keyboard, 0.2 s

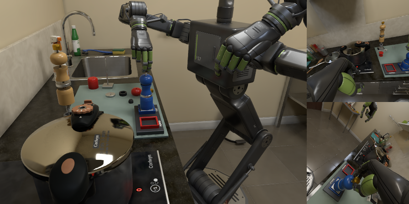R -32 275 861, -4 100 0, 23 1 -97, 14, tips 14 32 124, 24 61 125, 6 62 125, -10 43 56, -22 42 51. L 182 189 563, -18 92 34, 90 1 44, 14, tips 15 -27 124, 15 -67 126, 6 -43 74, -10 -40 66, -22 -39 60. Base. Camera 487, 0 44 90, 100 0 0

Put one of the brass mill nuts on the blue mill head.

R> d4 f2 w1 x14
